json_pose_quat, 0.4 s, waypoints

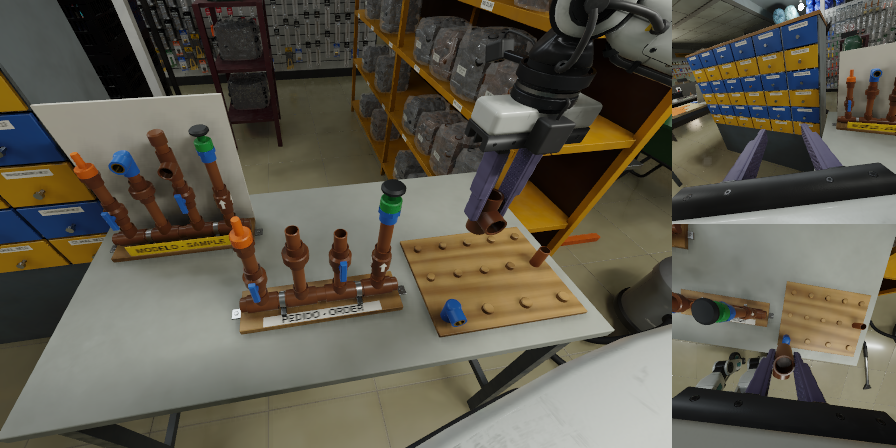R 353 -376 308, 0 0 -100, -24 -97 0, 32. L 416 485 244, 96 21 -20, 21 -98 0, 62. Base. Head -24 45. Camera 144 -33 606, 65 -29 -71, -41 -91 0
{"right": {"position": [0.353, -0.376, 0.308], "rotation": [0.001, -0.992, 0.123, -0.002], "gripper": 0.032}, "left": {"position": [0.416, 0.485, 0.244], "rotation": [0.068, -0.772, -0.082, -0.627], "gripper": 0.062}, "base": [0.000, 0.000, 0.000], "head": [-0.417, 0.786]}

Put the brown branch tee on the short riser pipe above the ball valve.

{"right": {"position": [0.414, -0.262, 0.384], "rotation": [0.002, -0.992, 0.123, -0.002], "gripper": 0.000}, "left": {"position": [0.415, 0.485, 0.244]}, "head": [-0.415, 0.785]}
